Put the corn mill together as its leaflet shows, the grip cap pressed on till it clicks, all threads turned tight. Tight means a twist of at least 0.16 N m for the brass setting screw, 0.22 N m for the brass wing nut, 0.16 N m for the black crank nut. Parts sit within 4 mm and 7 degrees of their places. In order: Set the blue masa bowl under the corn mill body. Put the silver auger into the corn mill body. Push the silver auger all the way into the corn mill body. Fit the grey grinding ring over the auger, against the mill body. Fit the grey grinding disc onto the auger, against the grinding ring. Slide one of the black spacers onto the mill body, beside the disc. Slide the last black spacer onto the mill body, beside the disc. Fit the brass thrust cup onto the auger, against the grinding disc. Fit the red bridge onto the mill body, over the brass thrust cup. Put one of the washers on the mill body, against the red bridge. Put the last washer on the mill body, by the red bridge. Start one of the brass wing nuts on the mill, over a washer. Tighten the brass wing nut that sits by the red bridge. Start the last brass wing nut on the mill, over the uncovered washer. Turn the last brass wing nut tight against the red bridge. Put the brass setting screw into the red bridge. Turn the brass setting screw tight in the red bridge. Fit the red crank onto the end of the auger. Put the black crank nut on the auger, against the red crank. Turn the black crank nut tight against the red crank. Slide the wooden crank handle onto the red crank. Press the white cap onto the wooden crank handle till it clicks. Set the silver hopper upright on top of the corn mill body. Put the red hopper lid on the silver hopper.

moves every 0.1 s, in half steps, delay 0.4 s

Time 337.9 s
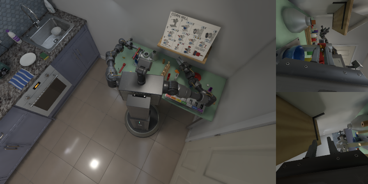C568 R586816465446475580476596514034e643818349 L484833513587499452486404477015e410816474

hold
L500498500521500488500
L500498500538500479500
L500498500533498481500
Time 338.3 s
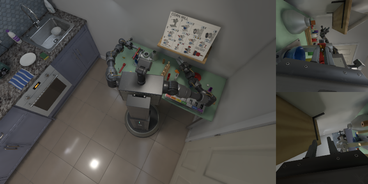C568 R585816465446475580476596514034e643818349 L484833513587499451485404475015e410816474

hold
hold
hold
hold
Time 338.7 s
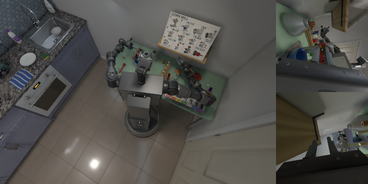C568 R585816465446475580476596514034e643818349 L484833513587500451480409464016e411817474

hold
L500498500503500497500
hold
hold
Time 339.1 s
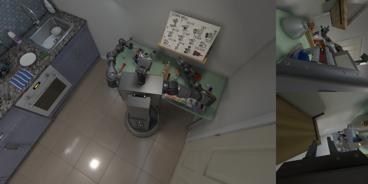C568 R585816465446475580476596514034e643818349 L484833513587500452477412459016e412817474

hold
hold
hold
hold
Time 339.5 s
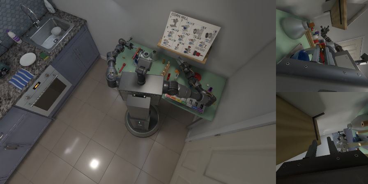C568 R585816465446475580476596514034e643818349 L484833513587499452477412459016e412817474

hold
hold
hold
hold
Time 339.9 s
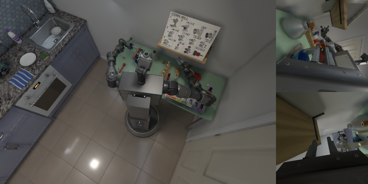C568 R585816465446475580476596514034e643818349 L484833513587499451477412459016e412817474

hold
hold
hold
hold
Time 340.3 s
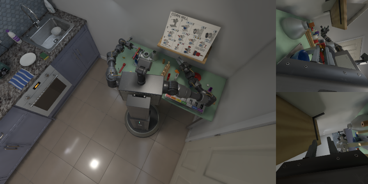C568 R585816465446475580476596514034e643818349 L484833513587499451477412459016e412817474

hold
hold
hold
hold
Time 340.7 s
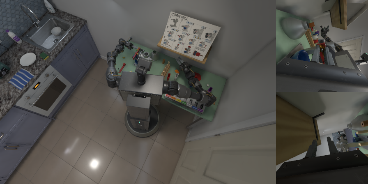C568 R585816465446475580476596514034e643818349 L484833513587499451477412459016e412817474

hold
L500496500503500497535
hold
hold
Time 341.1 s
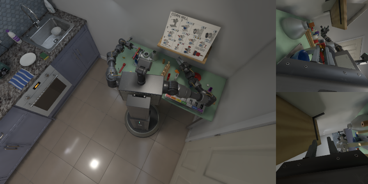C568 R585816465446475580476596514034e643818349 L484833513587499451477412459016e412817474

hold
hold
hold
L493502502
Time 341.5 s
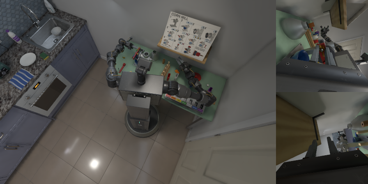C568 R585816465446475580476596514034e643818349 L484833513587499452476412458027e412817474

L470502515
L450500526500496500500
L451500522498482493500
L465498512497470489500
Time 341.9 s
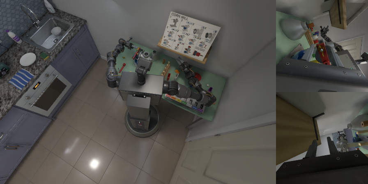C568 R585816465446475580476596514034e643818349 L484833513587499451475413458051e412817474

L473498500495462488500
L473492491495462488500
L471492484491462489500e403428488
L468494483488460492500e395412481
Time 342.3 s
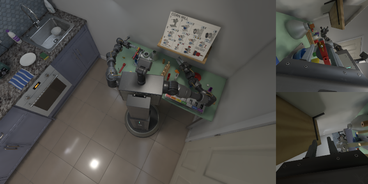C568 R586816465446475580476596514034e643818349 L477833517590497456476413457051e409818473

L461502483485460500500e395416468
L459506483486462506500e404432459
L457510482486464512500e411442450
L457514482484468518500e413448443
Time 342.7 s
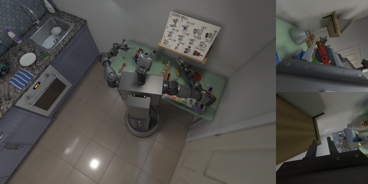C568 R585816465446475580476596514034e643819349 L472832516597489480481413454051e392812470

L457520482484472524500e421456439
L457524482484478529503e431462440
L459528485485484533500e444464446
L461532490486488536505e457474452
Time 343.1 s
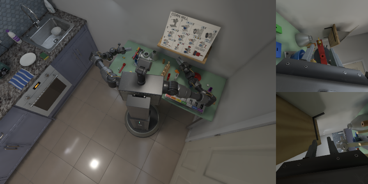C568 R585816465446475580476596514034e643819349 L464833513599490509495408460051e372797462

L466534493490490539500e464474461
L468536496491492541500e476476471
L472536497495496542500e487480483
L473534498497498543500e494480492
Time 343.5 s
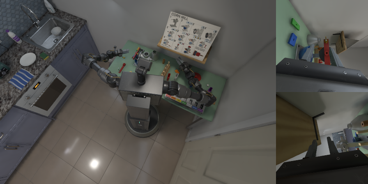C568 R585816465446475580476596514034e643819349 L455837509596511526518406471054e358789451

L475536498497498543500e501478503
L477532501497500541503
L477532501499500542500
L480530502501502542500
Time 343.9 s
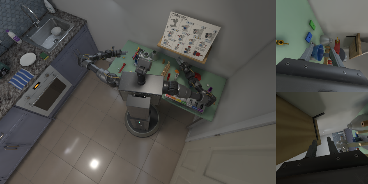C568 R585816465446475580476596514034e643818349 L449844508588538530545413478056e352785444

L480530502504502541500
L480528502505504542500
L480526502505504542500e528484530
L484524505508504540500
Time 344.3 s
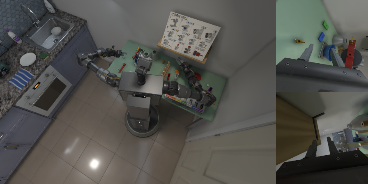C568 R585816465446475580476596514034e643819349 L444850508575559530565427479057e354780446

L486526506508504540500
L486524506508504540500
L486522506508504540500
L487522506510506539500
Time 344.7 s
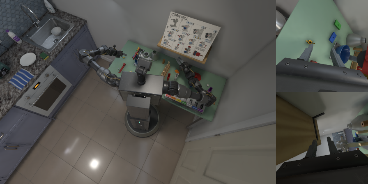C568 R585816465446475580476596514034e643818349 L440856509556577531583450476059e358776451

L492528512512506535500e547506538
L496532513508506526500e541520534
L497524510503502516500
hold
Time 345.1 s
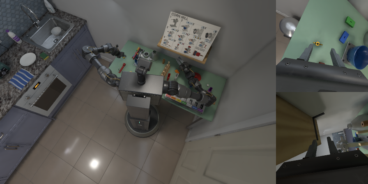C568 R585816465446475580476596514034e643818349 L436862510531589535593479471059e367772459

L500502500502500501500
hold
hold
hold
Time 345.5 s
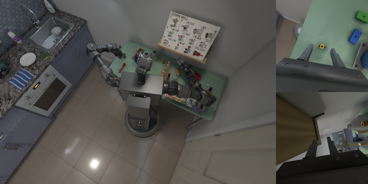C568 R585816465446475580476596514034e643818349 L435867512515591539594499466059e375774465

hold
hold
L498500499
hold
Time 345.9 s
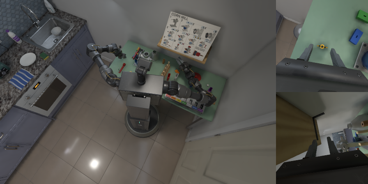C568 R585816465446475580476596514034e643818349 L435867512515590540594500466059e375774465

hold
hold
hold
hold
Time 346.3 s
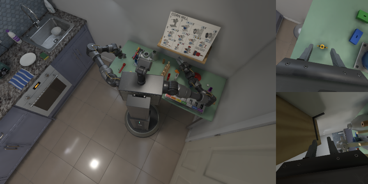C568 R585816465446475580476596514034e643818349 L435867512515590540594500466059e375774465

hold
hold
hold
hold
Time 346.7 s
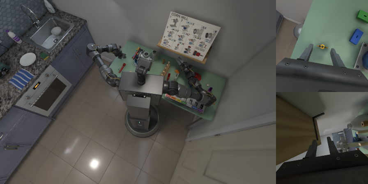C568 R585816465446475580476596514034e643818349 L435868512515590540594500466059e375774465

L504510501
L507520504497498501500
L508528509
L505528510
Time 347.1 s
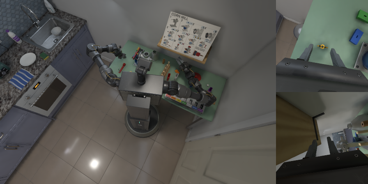C568 R585816465446475580476596514034e643818349 L435868512515590540594500466059e375774465

L501520509
L501508504
hold
hold
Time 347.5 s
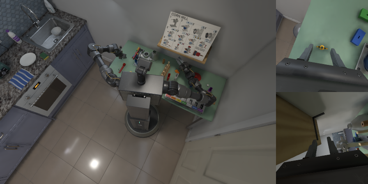C568 R585816465446475580476596514034e643818349 L436871513514591539594500467059e377776467

L500500500500500500460
L500500500500500500460
L500500500500500500460
L500500500500500500460
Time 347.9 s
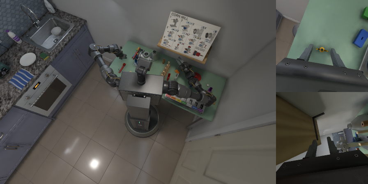C568 R585816465446475580476596514034e643818349 L437873515514591539594500467059e378778468

L500500500500500500490
L500500500500500500490
L500496500500500500490
L500480500
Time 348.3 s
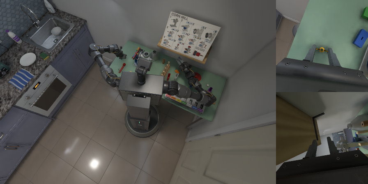C568 R585816465446475580476596514034e643818349 L437874515514591539594500467040e378778468

L500466500
L500470500
hold
hold
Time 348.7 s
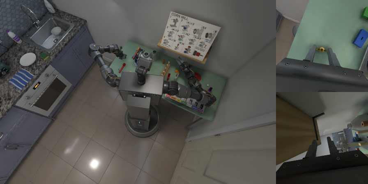C568 R585816465446475580476596514034e643818349 L437873515514591539594500467039e378778468

hold
hold
hold
hold
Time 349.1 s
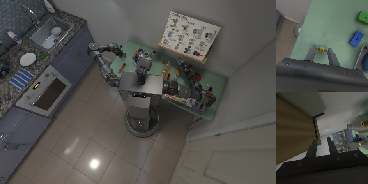C568 R585816465446475580476596514034e643818349 L437868515514591539594500467039e377775467

hold
hold
hold
hold
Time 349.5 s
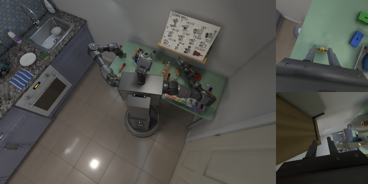C568 R585816465446475580476596514034e643818349 L437869515514591539594500467039e377775467

hold
hold
hold
hold
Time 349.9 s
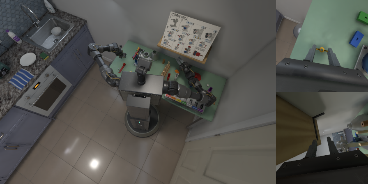C568 R585816465446475580476596514034e643818349 L437869515514591539594500467039e377775467

hold
hold
hold
hold
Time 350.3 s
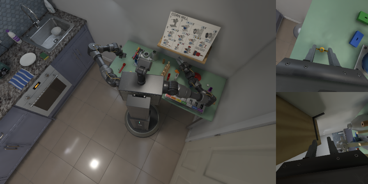C568 R585816465446475580476596514034e643818349 L437869515514591539594500467039e377775467

hold
hold
hold
hold
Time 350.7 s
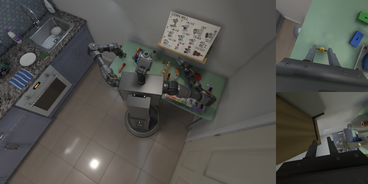C568 R585816465446475580476596514034e643818349 L437869515514591539594500467039e377775467

hold
hold
L505482497500502487500
L512466495498504472500
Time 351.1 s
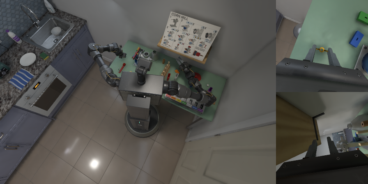C568 R585816465446475580476596514034e643818349 L437869515514591539594500467039e377775467

L516458490497506463500
L519464487496506461500
L521468486494506460500e449510456
L524470485494506460500
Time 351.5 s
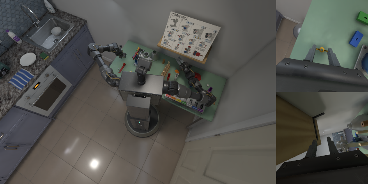C568 R585816465446475580476596514034e643818349 L437868515514591539594500467039e376775466

L525470483494506460500
L524470478494506460500
L520470477492508460500
L520470477491508461500
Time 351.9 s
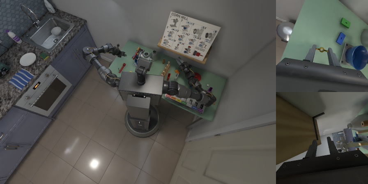C568 R585816465446475580476596514034e643819349 L441860512541584535589472464039e364777457

L520472477491508461500
L523472474491508461500
L519472473490508461500
L517470472489510463500
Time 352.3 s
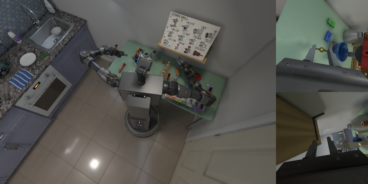C568 R585816465446475580476596514034e643819349 L445855509561573530578451462039e357781450

L515472473489510463500
L517470474489510463500
L517470474489512463500e496520492
L515470473489512463500e501520498
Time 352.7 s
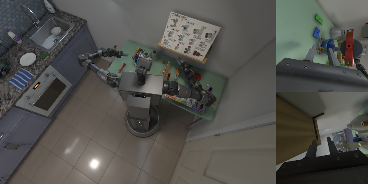C568 R585816465446475580476596514034e643819349 L449849504580556522560429462039e353786445

L515470473489512463500
L515470473489512463500
L519470475488514465500
L523472476490514467500
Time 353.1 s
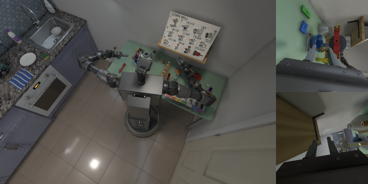C568 R585816465446475580476596514034e643819349 L453842498594532510534412466039e352791443

L531480474489514469500
L533486475492512472500
L526492483495508482500
hold
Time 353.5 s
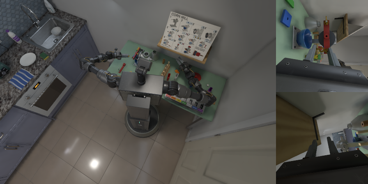C568 R585816465446475580476596514034e643819349 L456836492600508500508404472039e353796443

hold
hold
hold
hold
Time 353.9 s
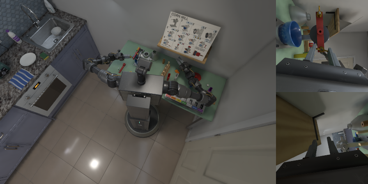C568 R585816465446475580476596514034e643819349 L462833488599490492488403477039e357804446

hold
hold
hold
hold
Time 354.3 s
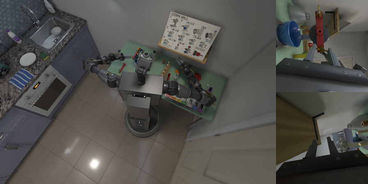C568 R585816465446475580476596514034e643819349 L462833488599489492488403477039e357804446

hold
hold
hold
hold
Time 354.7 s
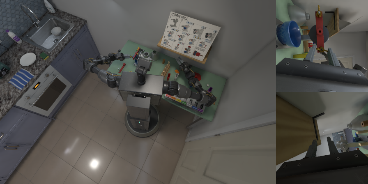C568 R585816465446475580476596514034e643819349 L462833488599489492488403477039e357804446

L506500496
L511500493
L513500492
L513500492
